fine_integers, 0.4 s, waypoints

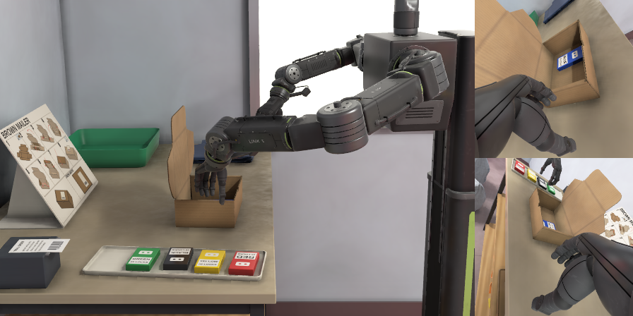R 368 -323 962, 4 4 -100, 71 70 5, 62, tips 13 2 104, 17 76 106, 3 77 105, -11 77 102, -23 78 90. L 560 136 910, 0 -1 -100, -34 94 -1, 62, tips 13 -2 104, 17 -77 106, 3 -77 105, -10 -77 102, -23 -78 91. Base. Camera 608 1762 1425, -6 -97 -25, -100 7 -2
36751,-32260,96166,11989,28831,780,6199,1254,181,10419,1721,7596,10569,311,7683,10502,-1063,7734,10227,-2299,7837,9016,56000,13588,91004,5377,-30949,120,6172,1286,-231,10435,1715,-7665,10581,332,-7662,10531,-1031,-7702,10190,-2307,-7765,9076,0,0,0

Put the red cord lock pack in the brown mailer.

36746,-32267,96173,11987,28825,765,6193,1249,188,10374,1717,7615,10567,313,7701,10503,-1066,7716,10228,-2299,7842,9014,53128,22125,90495,12478,-28870,25,6178,1303,-245,10436,1711,-7682,10579,335,-7679,10533,-1026,-7756,10186,-2328,-7809,9099,12,-15,2
